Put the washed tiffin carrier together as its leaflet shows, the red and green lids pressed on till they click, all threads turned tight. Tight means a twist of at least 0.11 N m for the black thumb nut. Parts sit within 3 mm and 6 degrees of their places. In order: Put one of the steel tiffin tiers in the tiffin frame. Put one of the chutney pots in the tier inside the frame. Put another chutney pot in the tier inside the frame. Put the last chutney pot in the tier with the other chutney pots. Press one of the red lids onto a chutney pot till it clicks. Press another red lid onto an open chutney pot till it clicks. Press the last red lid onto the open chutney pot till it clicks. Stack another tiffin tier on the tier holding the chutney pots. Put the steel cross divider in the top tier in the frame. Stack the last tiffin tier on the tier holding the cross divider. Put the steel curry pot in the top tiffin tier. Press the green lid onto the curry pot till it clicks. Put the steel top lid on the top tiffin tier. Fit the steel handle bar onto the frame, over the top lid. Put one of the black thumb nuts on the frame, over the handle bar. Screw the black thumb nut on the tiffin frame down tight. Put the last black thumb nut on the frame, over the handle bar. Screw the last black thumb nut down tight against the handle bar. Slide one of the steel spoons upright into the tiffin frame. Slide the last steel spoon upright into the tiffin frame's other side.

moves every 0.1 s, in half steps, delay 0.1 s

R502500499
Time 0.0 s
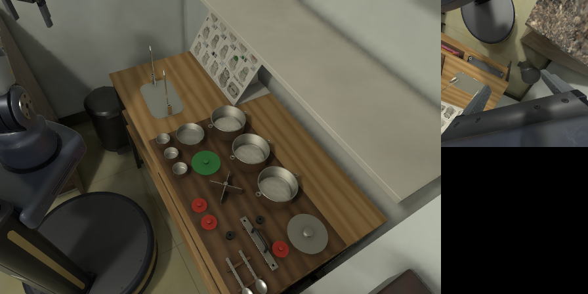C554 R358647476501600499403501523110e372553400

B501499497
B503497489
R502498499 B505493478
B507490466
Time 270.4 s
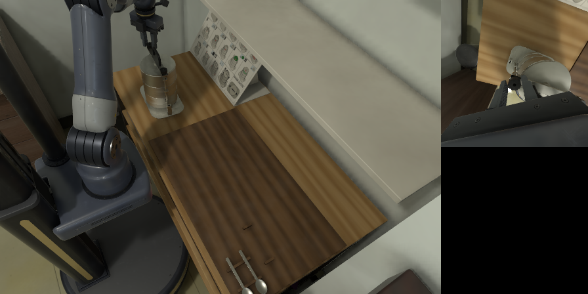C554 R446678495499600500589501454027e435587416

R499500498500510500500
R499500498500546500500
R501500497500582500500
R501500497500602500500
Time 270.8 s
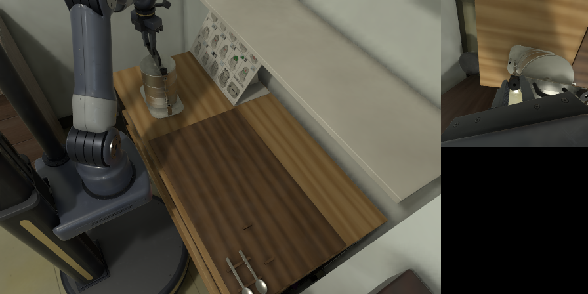C554 R446678495500600501569501428025e435587416

R501500497500608500500
R501500497501606502500
R501498497499606503500
R501498497499608503500
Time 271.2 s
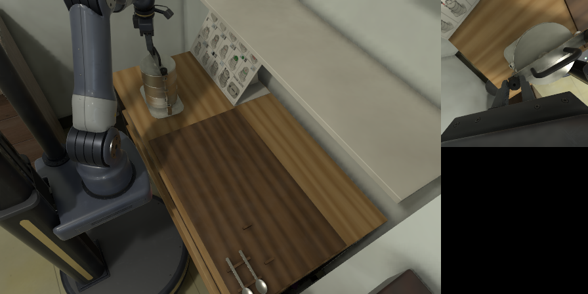C554 R446678495500600501504501400025e434587416

R501498497501608502500
R501498497500608500500
R501498497498610501500
R501498497499608503500
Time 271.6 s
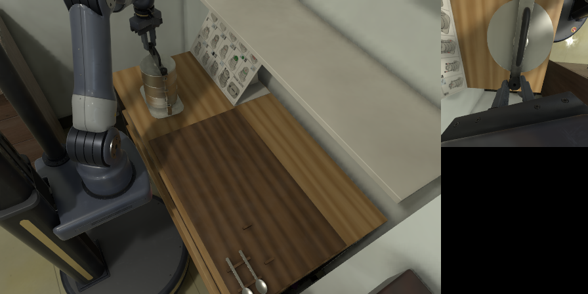C554 R446678495501600500429501430025e434587416

R501498497501606502500
R501498497501608502500
R501498497501608502500
R501498497499610503500
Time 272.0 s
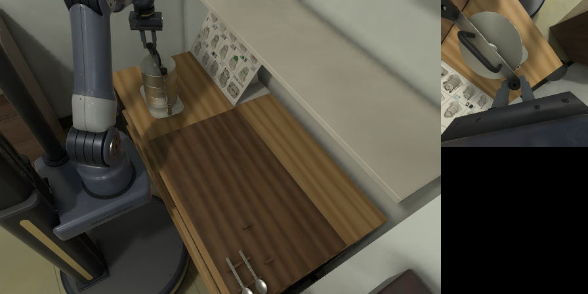C554 R446678495501600500400501503025e434587416

R501498497499610503500
R501498497501608502500
R501498497501610502500
R499498498501610502500
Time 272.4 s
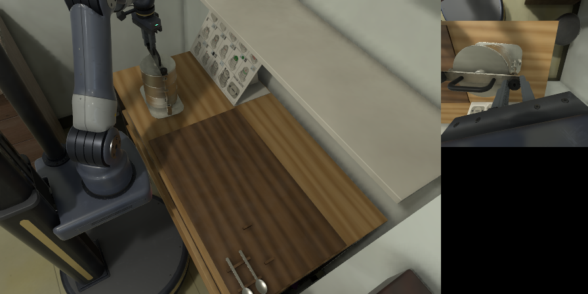C554 R446678495501600499435502576025e434587417

R499498498501608502500
R499498498501608502500
R499498498501608502500
R499498498501610502500
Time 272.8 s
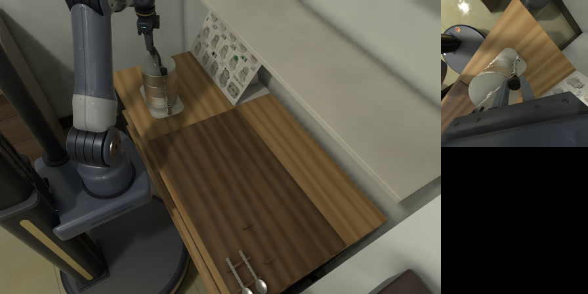C554 R446678495500600498512502599025e435588417

R499498498503606501500
R499498498503608501500
R499498498501610502500
R499498498501606502500
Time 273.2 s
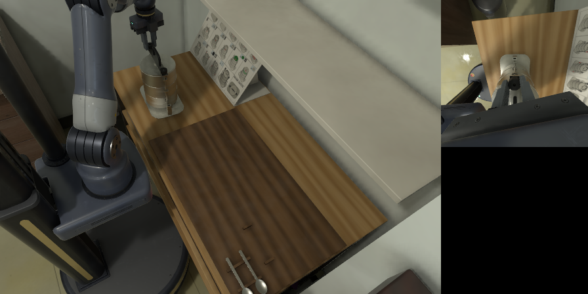C554 R446678495499600499581501558025e435587417

R499498498501600502500
R499498498500562500500
R499498498500522500500
hold
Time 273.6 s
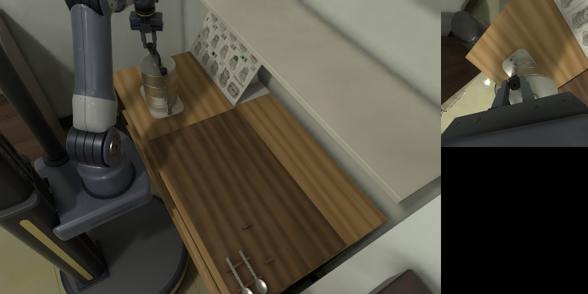C554 R446678495500600500600500505025e435587417

hold
R499498498501498502510
R499498498501490502508
R501498497502454499500
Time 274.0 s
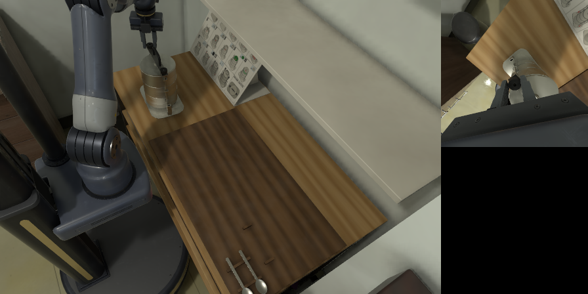C554 R446678495499600500600501506032e435587417

R501498497502416499500
R501498497500396500500
R501498497500394500500
R501498497502390499500
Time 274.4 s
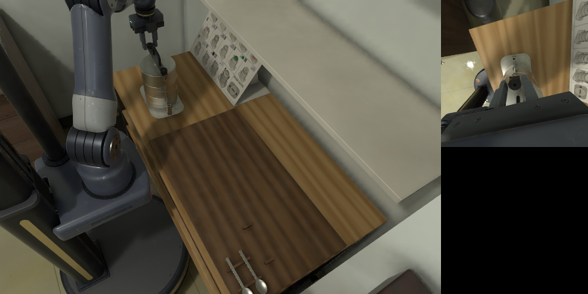C554 R446678495499600499571501570033e435587417

R501498497502390499500
R501500497501392497500
R499500498499392498500
R499498498500392500500
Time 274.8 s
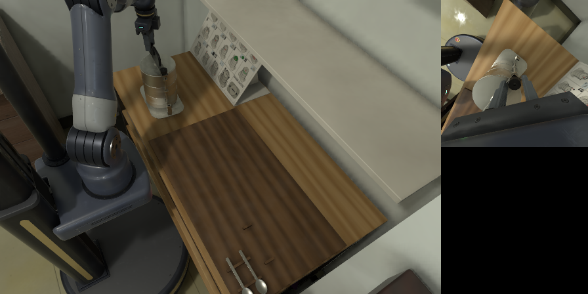C554 R446678495500600499495501600033e435587417

R501498497500392500500
R501498497502392499500
R499498498500392500500
R499498498500392500500
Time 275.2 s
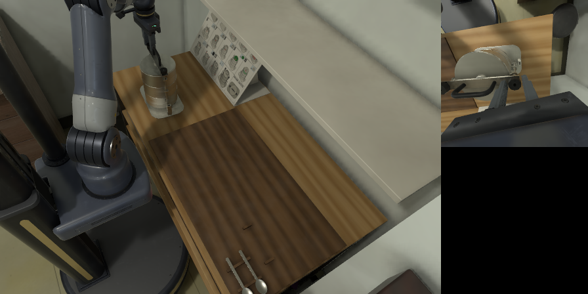C554 R446678495501600500431501572033e435587416

R502500499500392500500
R501500497502392499500
R501498497502392499500
R499498498501394497500
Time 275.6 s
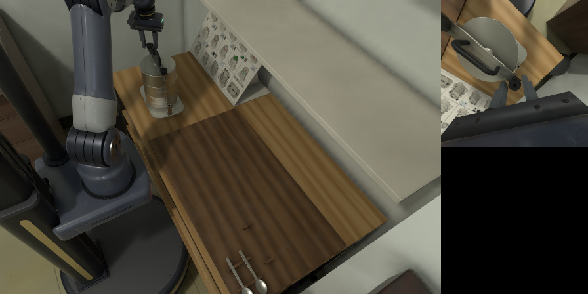C554 R446678495500600500401501488033e434587416

R500498500501392497500
R499498498500392500500
R501498497500394500500
R501500497500392500500
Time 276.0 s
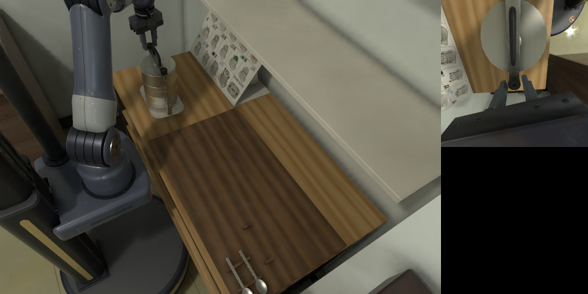C554 R446678495500600500441501419033e434587416

R501500497502390499500
R500498500502392499500
R499498498501392497500
R501498497501394497500
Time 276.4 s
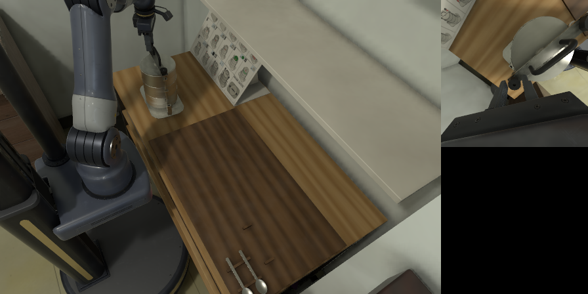C554 R446678495500600501510501400033e435587416

R501498497500392500500
R499498498500392500500
R499500498502398499500
R501498497502436499500
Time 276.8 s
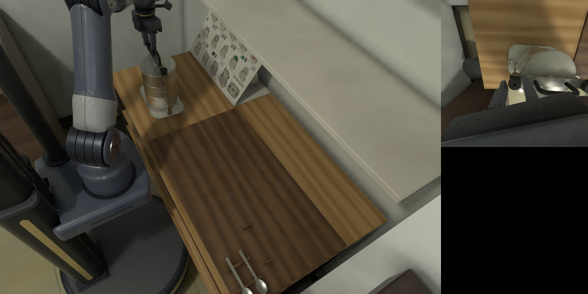C554 R446678495499600500579501438033e435587416

R501498497500478500500
R501498497500496500500
hold
hold
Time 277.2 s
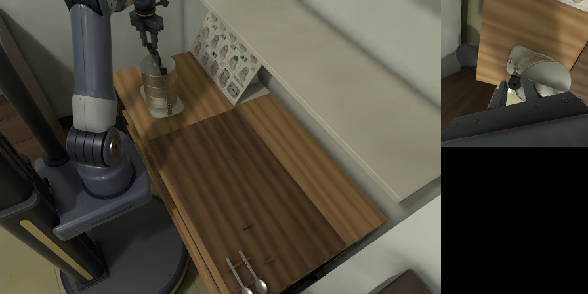C554 R446678495499600501589501454033e435587416

R500500500500502500467
hold
R501498497500502500500
R499498498500510500500
R499498498500546500500
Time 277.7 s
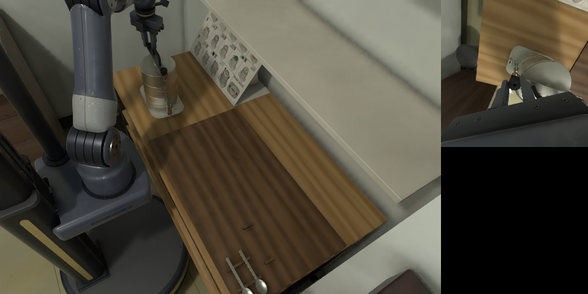C554 R446678495499600500588501453025e435587416

R499498498501584502500
R499498498501600502500
R499498498500600500500
R499498498501578502500
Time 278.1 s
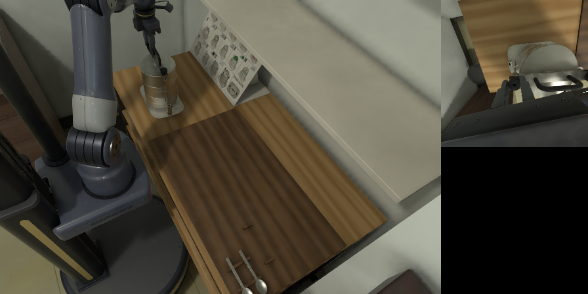C554 R446678495500600501552501415025e435587416

R499498498501552502500
R499498498501538502500
R499498498501536502500
R499498498501536502500
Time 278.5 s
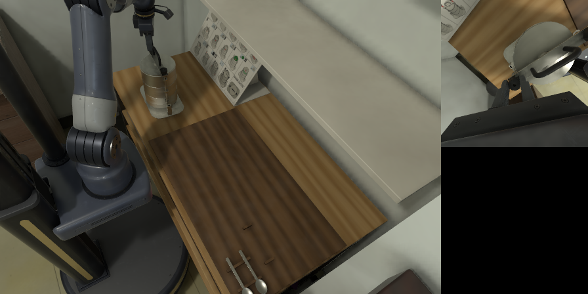C554 R446678495501600501509501400025e434587416

R499498498501540502500
R499498498501564502500
R499498498501588502500
R499498498501576502500
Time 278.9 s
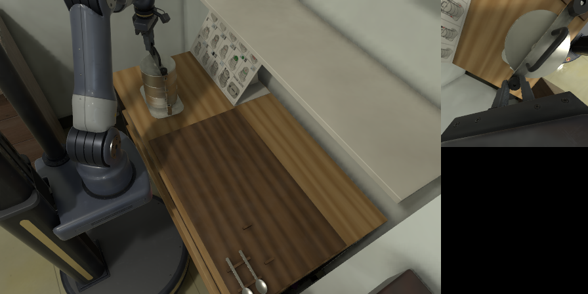C554 R446678495501600501472501404025e434587416

R499498498501550502500
R499498498501538502500
R499498498501536502500
R499498498501536502500
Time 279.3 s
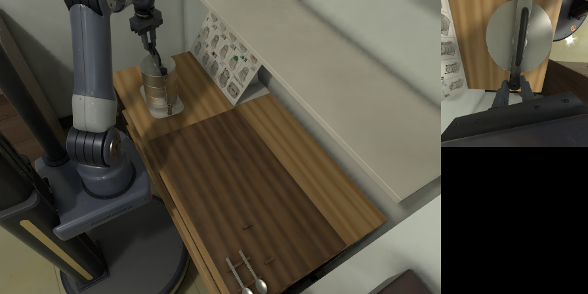C554 R446678495501600500433501426025e434587416

R499498498500540500500
R499498498501566502500
R501498497501594502500
R501498497501606502500
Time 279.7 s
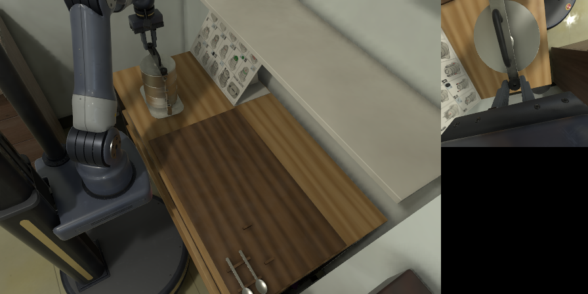C554 R446678495501600500410501456025e434587416

R501496497501608502500
R501496497501608502500
R499496498501606502500
R499496498501606502500
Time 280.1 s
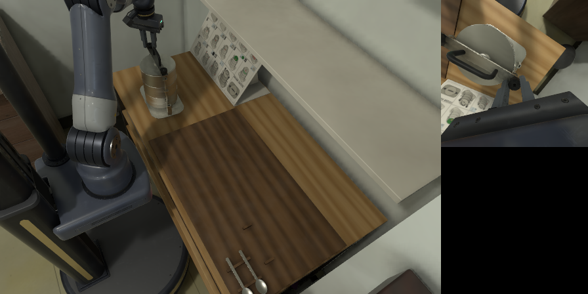C554 R446678495501600499406501535025e434587416

R501496497501606502500
R501496497501608502500
R501496497501610502500
R501496497501608502500
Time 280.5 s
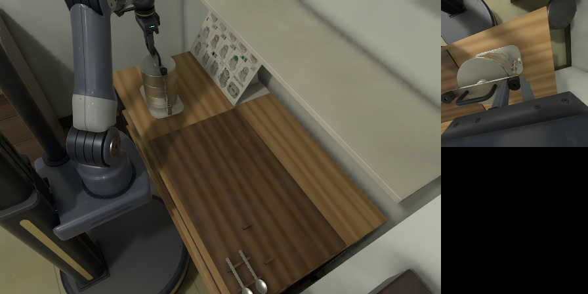C554 R446678495501600499461502592025e434587417

R501496497501610502500
R501496497501608502500
R501496497501608502500
R501496497501608502500
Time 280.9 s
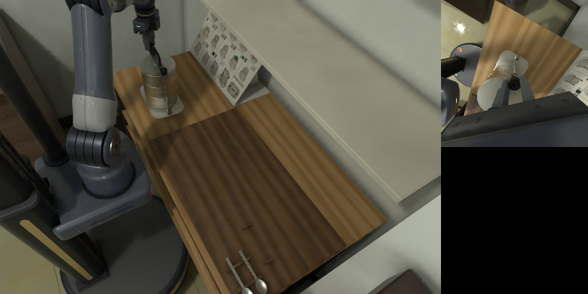C554 R446678495500600499542501591025e435587417

R501496497501606502500
R501496497500610500500
R501496497500600500500
R501496497501560502500
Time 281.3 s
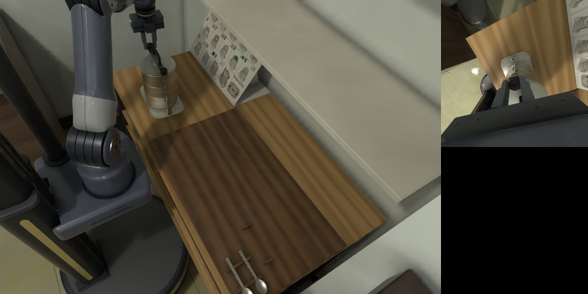C554 R446678495499600499595501530025e435587417

R501496497500522500500
hold
hold
hold
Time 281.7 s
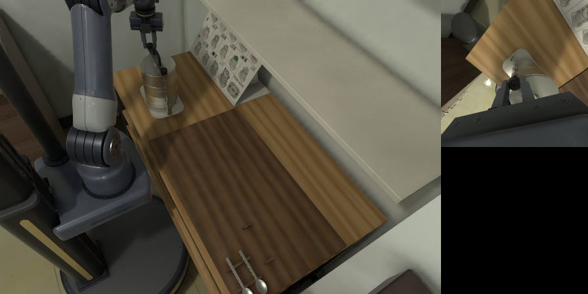C554 R446678495499600500600501504025e435587417

hold
R499496498500498500510
R499496498500490500508
R498498496500454500500
R501500497500416500500
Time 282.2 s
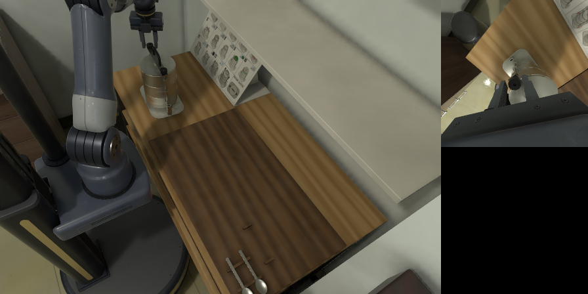C554 R446678495500600500600501507033e435587417

R501500497502396499500
R501498497502392499500
R499498498500392500500
R499498498500392500500
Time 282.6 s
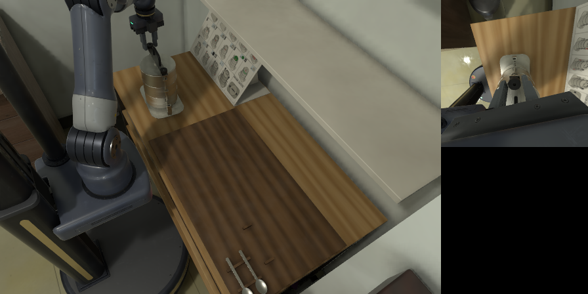C554 R446678495500600500571500571033e435587416

R501500497500394500500
R501498497500392500500
R501498497500392500500
R501498497502392499500
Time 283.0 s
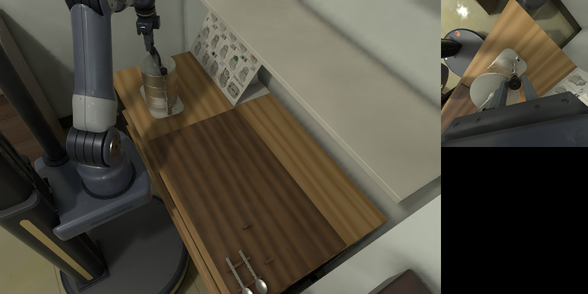C554 R446678495500600499496501600033e435587417

R499498498502394499500
R499498498500392500500
R501500497500392500500
R501500497502392499500
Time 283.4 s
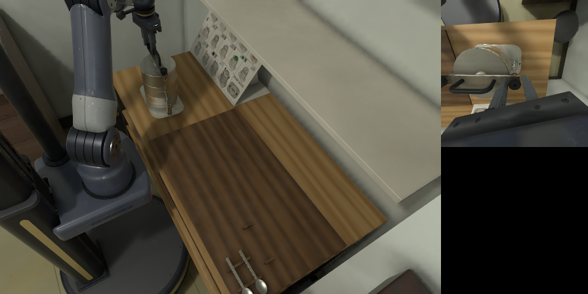C554 R446678495500600499418501557033e435587417

R501498497502392499500
R499498498501392497500
R500498500501394497500
R500498500500392500500
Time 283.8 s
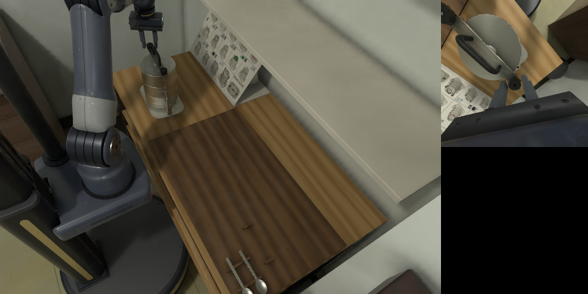C554 R446678495501600500401501488033e434587416

R501498497500392500500
R501500497502392499500
R499498498502392499500
R499498498499392498500
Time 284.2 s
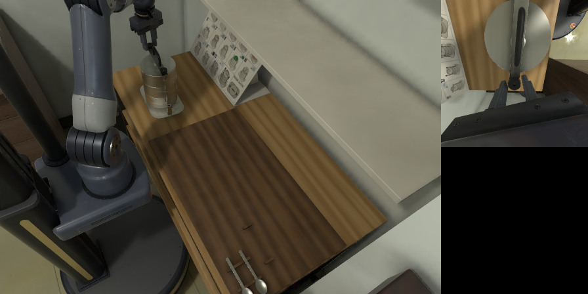C554 R446678495500600501450501414033e435587416

R501498497501392497500
R501500497502392499500
R501498497500392500500
R500498500500390500500
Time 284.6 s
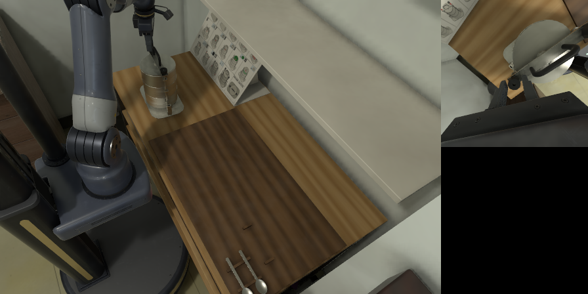C554 R446678495500600501518501402033e435587416

R500498500502392499500
R501500497502400499500
R500500496500436500500
R501498497500476500500
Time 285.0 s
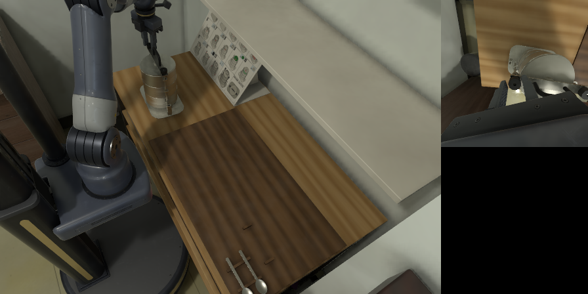C554 R446678495499600500587501450033e435587416

hold
hold
R499500498500502500467
R499500498500504500500
